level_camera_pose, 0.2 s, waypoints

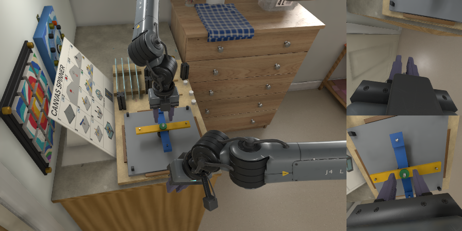R -11 638 563, 0 100 0, 98 0 18, 40. L 27 615 292, -34 94 6, 92 32 20, 16. Base. Camera 1572, 3 74 67, 100 -4 0
R497660391500600500598500518040 L507654323466594506592532520016 B500500500

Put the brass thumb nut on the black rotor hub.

R498656399500600500598500519040 L506656330469593521594526522019
